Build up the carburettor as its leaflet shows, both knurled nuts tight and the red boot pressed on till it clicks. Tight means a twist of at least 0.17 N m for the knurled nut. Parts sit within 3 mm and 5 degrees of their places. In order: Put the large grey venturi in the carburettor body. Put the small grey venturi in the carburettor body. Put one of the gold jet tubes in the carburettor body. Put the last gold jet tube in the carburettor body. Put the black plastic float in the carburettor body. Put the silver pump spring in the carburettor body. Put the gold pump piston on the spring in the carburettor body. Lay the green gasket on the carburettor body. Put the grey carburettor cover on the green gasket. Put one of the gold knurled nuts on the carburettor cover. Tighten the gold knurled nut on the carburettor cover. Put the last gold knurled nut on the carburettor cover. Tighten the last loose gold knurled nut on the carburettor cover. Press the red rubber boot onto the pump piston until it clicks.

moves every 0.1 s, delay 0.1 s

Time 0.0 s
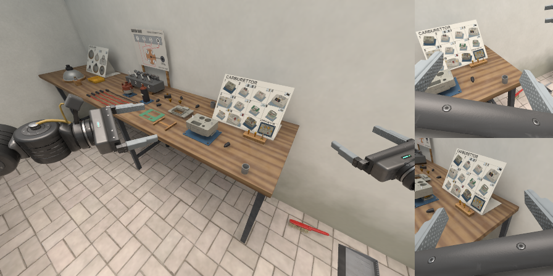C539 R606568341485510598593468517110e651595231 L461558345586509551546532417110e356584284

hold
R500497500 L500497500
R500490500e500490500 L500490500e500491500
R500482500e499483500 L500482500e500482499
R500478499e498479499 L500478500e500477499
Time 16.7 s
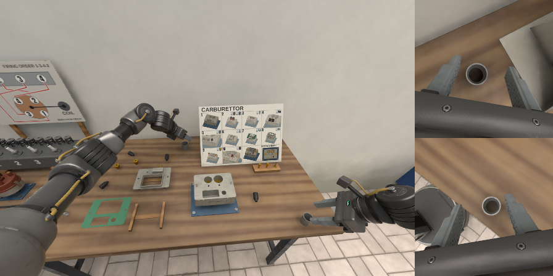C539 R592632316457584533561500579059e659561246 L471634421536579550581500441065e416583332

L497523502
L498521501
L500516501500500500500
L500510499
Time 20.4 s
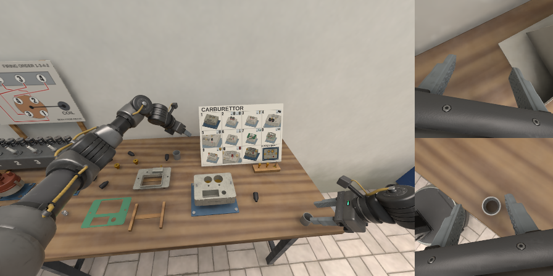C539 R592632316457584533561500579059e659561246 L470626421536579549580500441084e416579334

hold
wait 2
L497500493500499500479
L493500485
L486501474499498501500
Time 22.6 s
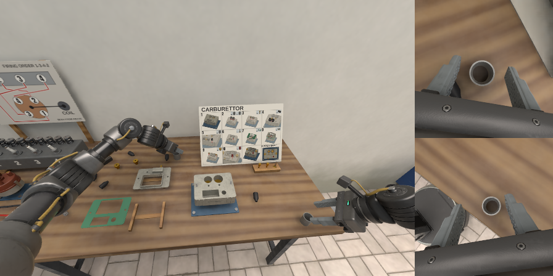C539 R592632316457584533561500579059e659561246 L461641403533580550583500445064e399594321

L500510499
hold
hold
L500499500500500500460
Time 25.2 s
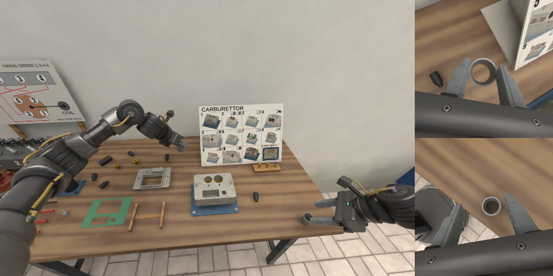C539 R592632316457584533561500579059e659561246 L472619392534580549582500443038e398578327

L539489461499503500500e513466513
L540492461499504500500e519463514
Re500497501 L540496460499504500500e525466513
L540498460500503500500e530469513
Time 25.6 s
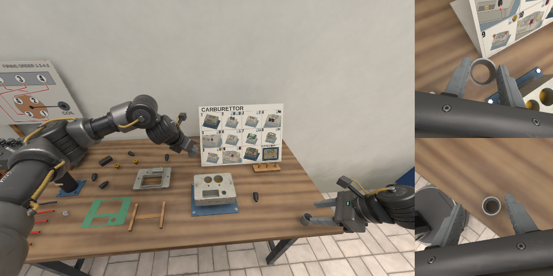C539 R592632316457584533561500579059e659561246 L487614377536580548580500439038e403564333

L540499460500503500500e536472512
L539500461499503500500e540472509
L538502462499503500500e544480510
L533508466500503500500e540487506
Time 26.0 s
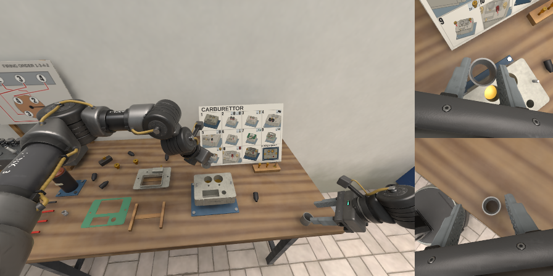C539 R592632316457584533561500579059e659560246 L503614361538580546577500436038e417553337

L521515478e527493503
L509517491500501500500e513501502
L501513498e503507501
Le500504500
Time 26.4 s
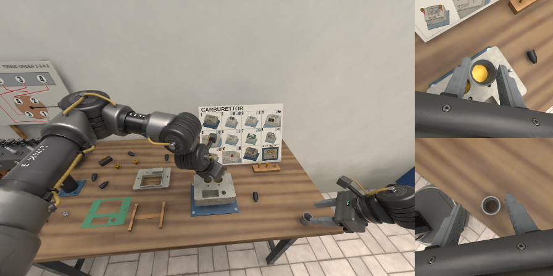C539 R592633316457584533561500579059e658560246 L512619351539580545575500434038e428550339

hold
hold
hold
hold
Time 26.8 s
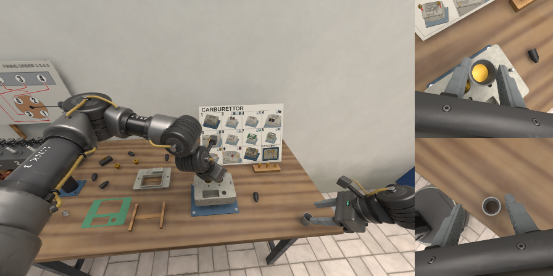C539 R592632316457584533561500579059e659560246 L513621351539581545575500434038e429551339

L500500501
L501501502
L502502502
L501503501
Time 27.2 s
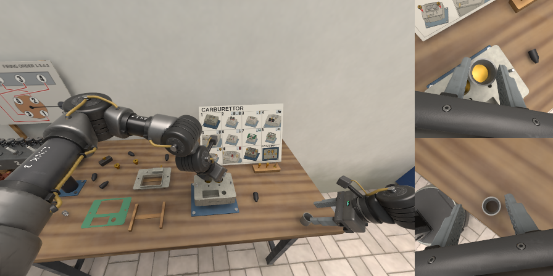C539 R592632316457584533561500579059e659560246 L513621351539581545575500434038e429551339

L500504500
L500504500
L500505500
L500506500
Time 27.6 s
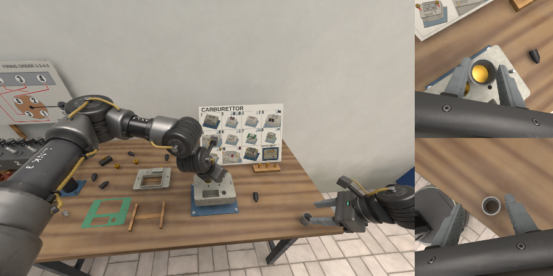C539 R592632316457584533561500579059e659560246 L513622352539581545575500434038e429553339

L499510500
L499513500
L499514500
L500512500
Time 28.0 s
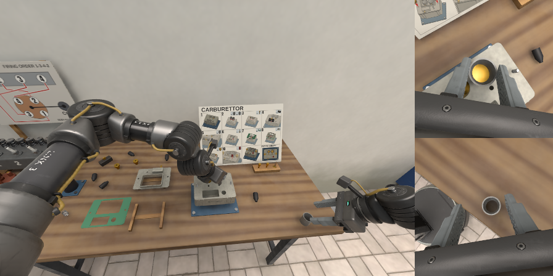C539 R592632316457584533561500579059e659560246 L513626352539581544575500434038e428556339

L500507500
hold
hold
L499500500500500500514
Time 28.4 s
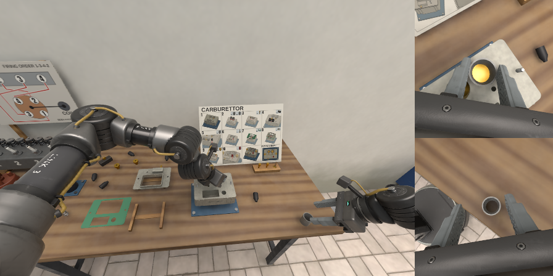C539 R592632316457584533561500579059e659560246 L513630352539581545575500434038e428559339

L499500500500500500510
hold
L500500499
L500498499
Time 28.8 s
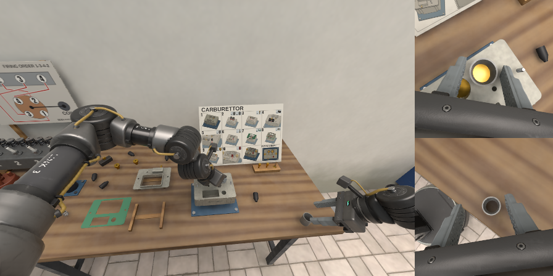C539 R592632316457584533561500579059e659560246 L513630352539581545575500434048e428559339

L500491500500499500500
L497482501500498500500
L488479504500495500500
L476481507500491500505
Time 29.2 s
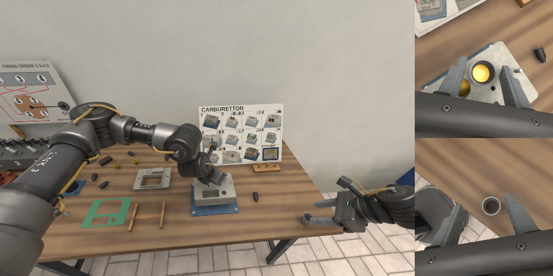C539 R592633316457584533561500579059e659560246 L513626352539581545576500435048e429556339

L462488511500487500500
L451495514500484500500e475481496
L447500516500483500497e473477494
L446500516500483500500
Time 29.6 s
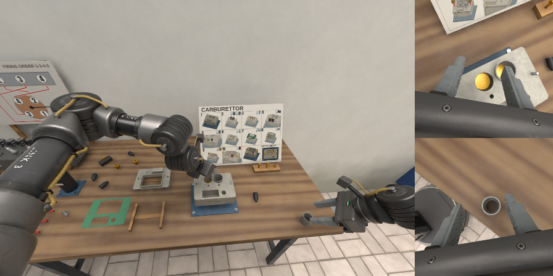C539 R592632316457584533561500579059e659560246 L499621356531580551586500448053e421549338

L447500515500484500500
L447500515500483501500e473485491
L446500516500483501500e475482490
L447499516500483500500e473489489
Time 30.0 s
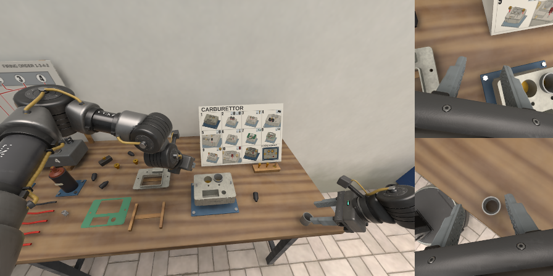C539 R592632316457584533561500579059e659560246 L478621362519580557595499469050e409543335

L446500515499483500500e468496487
L447500515499484500500
L447500515500484501500
L447501515500483501500
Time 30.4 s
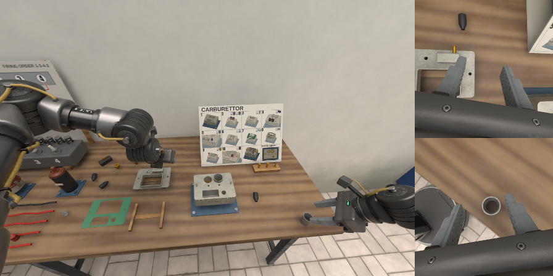C539 R592632316457584533561500579059e659560246 L456621369505581559600499492050e397540330

L447500515500483500500
L447500515500483500500
L446500514500483500500e479498486
L446500514500483501500e482497487
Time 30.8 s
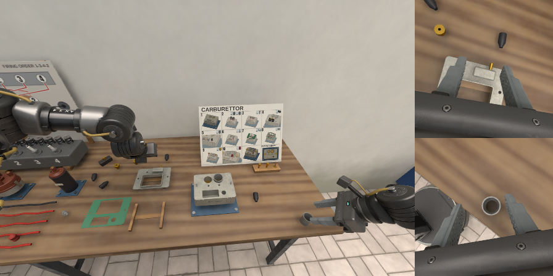C539 R592632316457584533561500579059e659560246 L435621375491581558599499515050e386542324

L447499515500484500500
L447499515500484500500
L447500514500483500500
L447500514500483501500
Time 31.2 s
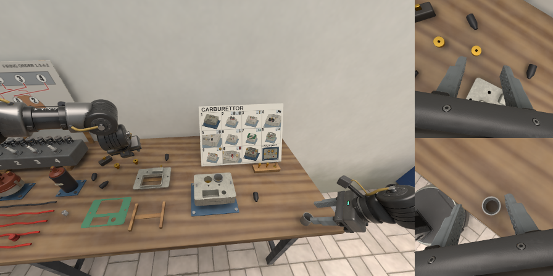C539 R592632316457584533561500579059e659560246 L413621381479581554593499538050e378541318

L448500514500484501500
L448499515500484501500
L447500514500483500500e496499496
L449500514501483500500
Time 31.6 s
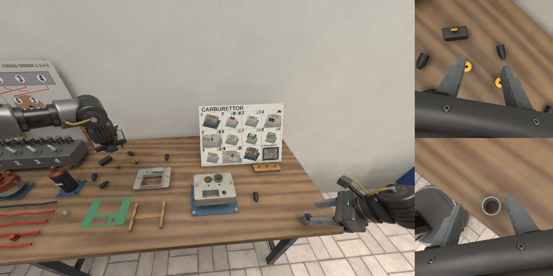C539 R592632316457584533561500579059e659560246 L392621387466581547582500558050e374543315

L455500512501482500500
L462503510500482501500
L467513510500486501500
L470524509500492501500
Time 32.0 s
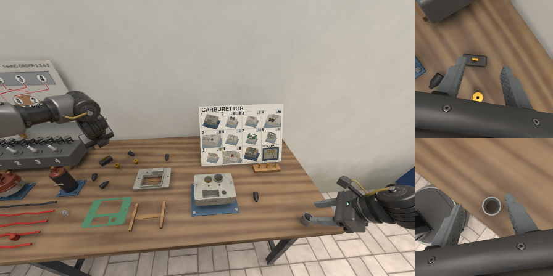C539 R592632316457584533561500579059e659560246 L374622392456581538565500576050e376544317

L480528505500496500500
L490525502500498500500
L498515501
hold
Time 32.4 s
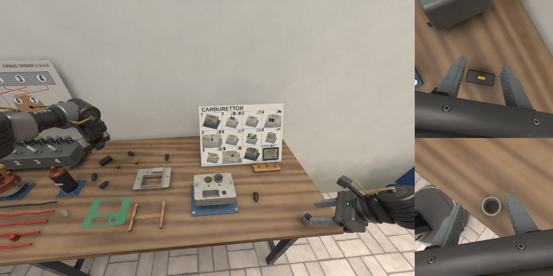C539 R592632316457584533561500579059e659560246 L365631394453581534558500581050e378550319

L502499500501500500500
L501499499
hold
hold
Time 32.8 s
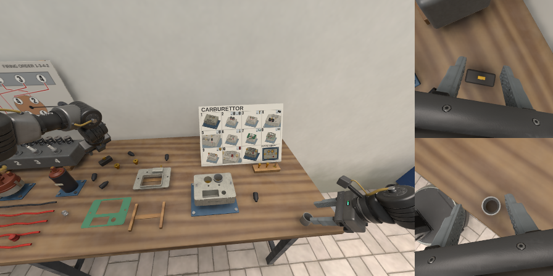C539 R592632316457584533561500579059e659560246 L365633394452581534558500582050e377551319

R500508504
R500517507
R500522507
R500522505
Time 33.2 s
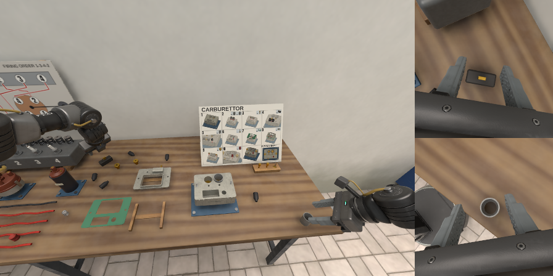C539 R592635318457584533561500579059e659561248 L365633394452581534558500582050e378551319

R499520502
R500517500
R500510500
R500504500
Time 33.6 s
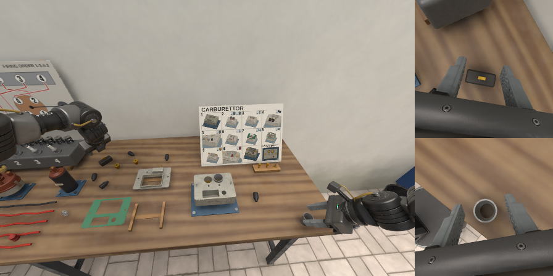C539 R592644319457584533561500579059e658565250 L365633394452581534558500582050e378551319

hold
R500500499500500500460
R500500499500500500460
R500500500500500500460 L500500500
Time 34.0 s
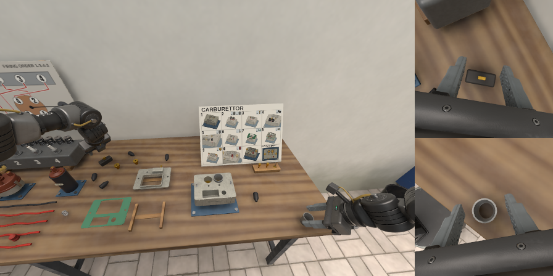C539 R592645319457584533561500579058e658565250 L365633394452581534558500582050e377551319

R500500500500500500460
R500500500500500500490
R500500500500500500490
R500498500500500500490
R500490500
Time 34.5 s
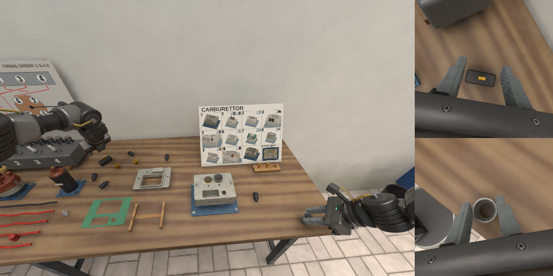C539 R592645319457584533561500579034e658565250 L365633394452581534558500582050e378551319

R499480500
R495467502
R491459503
R489462504500501500500
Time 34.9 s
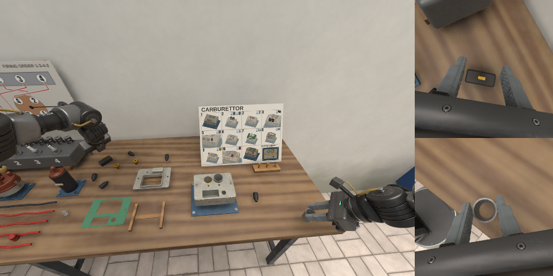C539 R590635319457584533561500579034e658562249 L365633394452581534558500582050e377551319

R489473504
R493487502
R497495501
hold
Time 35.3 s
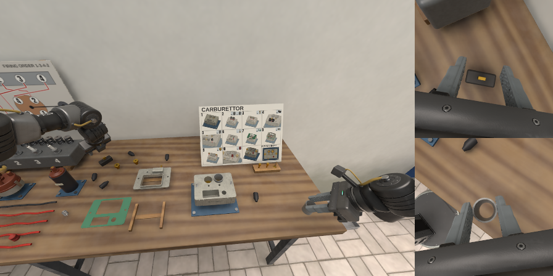C539 R587626320457584533561500579034e658559252 L365633394452581534558500582050e378551319

hold
hold
R493494503
R484487507
R473477513
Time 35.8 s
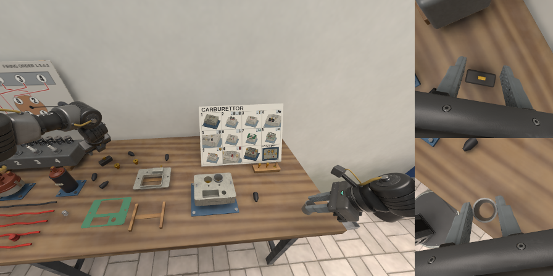C539 R586625321457584533561500579034e657559253 L365633394452581534558500582050e377551319

R466472520500501500500e486487542
R464476531
R465484537
R459492534
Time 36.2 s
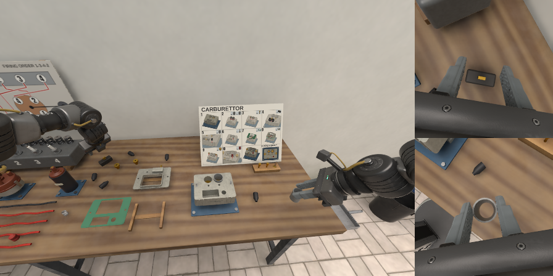C539 R574616329457584534562500578034e652555268 L365633394452581534558500582050e378551319

R451497526501501500500
R446500518501502500500
R443499514
R442499512500501500500e455495546
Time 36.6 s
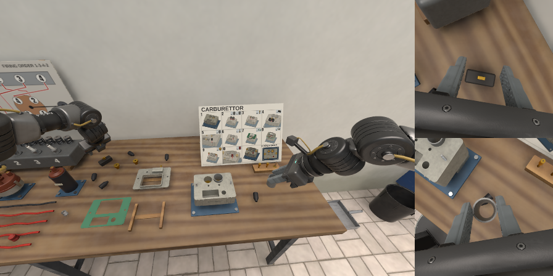C539 R556614340458584534563500578034e639555289 L365633394452581534558500582050e377551319

R442499511500501500500
R443500511
R442499510501501500500
R442499510
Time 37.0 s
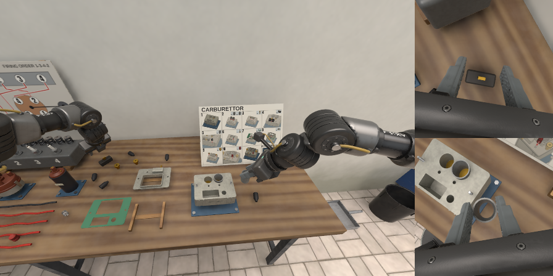C539 R532614345458584534564500577034e621553306 L365633394452581534558500582050e378551319

R442499510501502500500
R445503510
R450506509
R467514506
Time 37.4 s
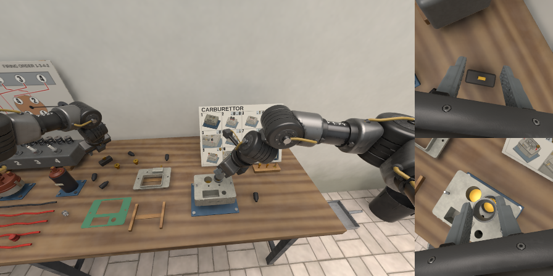C539 R509615349459584536565500576034e598553318 L365633394452581534558500582050e378551319

R486518503
R499514500
R502506499
hold
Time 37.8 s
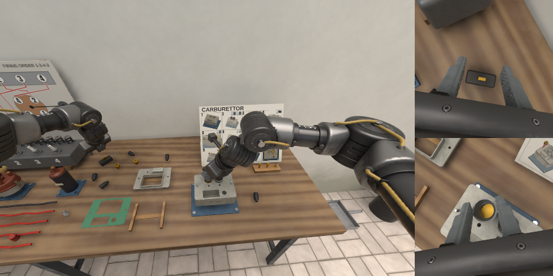C539 R500620351459584536566500576034e590558320 L365633394452581534558500582050e378551319

hold
hold
R500501500
R501503499e500497500
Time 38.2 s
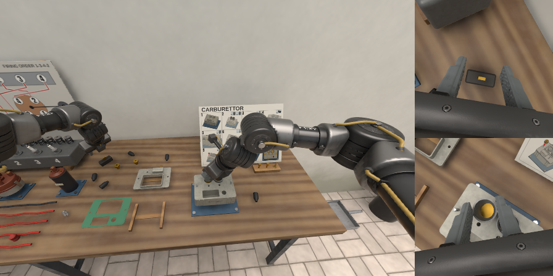C539 R500621351459584536566500576034e590558321 L365633394452581534558500582050e378551319

R500504499e499499500
R500504499
R500505500
R501507500
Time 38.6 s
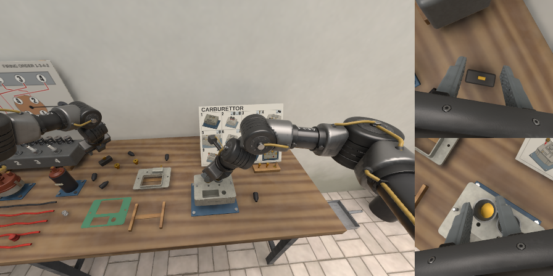C539 R500622351459584536565500576034e589558321 L365633394452581534558500582050e378551319

R500510500
R500513500
R500514500
R500512500
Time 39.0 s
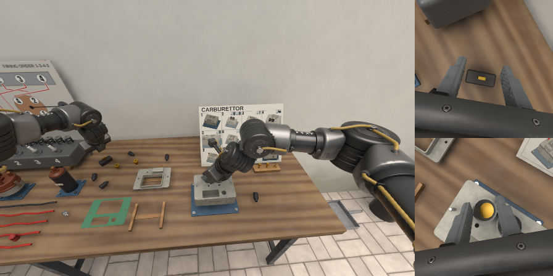C539 R500626351459584536565500576034e589561320 L365633394452581534558500582050e378551319

R500507500
R500503499
hold
hold
